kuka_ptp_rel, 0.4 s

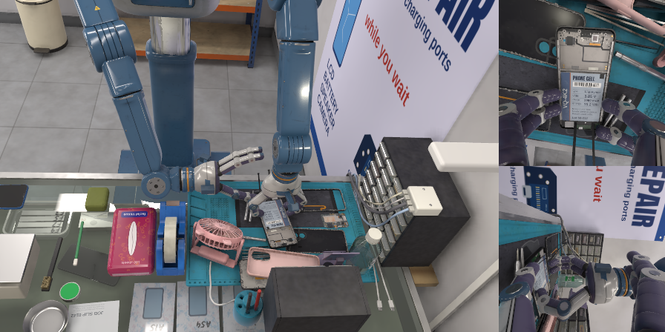R joints 75 -22 41 103 -76 -156, 536 230 944, -5 100 3, -12 -3 99, 126, tips 0 -73 146, 12 74 147, -12 74 147. L joints 109 8 77 -4 -31 97, 591 283 872, -1 -1 -100, 19 -98 0, 55, tips 0 36 135, 12 -36 136, -12 -36 136. Torso joints 836. Camera 1207 82 1737, -66 13 -74, 7 99 11

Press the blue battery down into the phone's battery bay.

R: PTP_REL {A1 -0.09, A2 0.02, A3 -0.18, A4 -0.06, A5 0.03, A6 0.11}
R: SET_thumb({thumb_x 0.0, thumb_y -2.1, thumb_z -0.2})
L: PTP_REL {A1 0.19, A2 0.09, A3 0.15, A4 -0.10, A5 -0.06, A6 0.00}
L: GRIP(31.0)
L: SET_thumb({thumb_x 0.0, thumb_y -11.6, thumb_z -6.0})
L: SET_index({index_x 0.0, index_y 13.7, index_z -5.8})
L: SET_middle({middle_x 0.0, middle_y 12.7, middle_z -6.0})
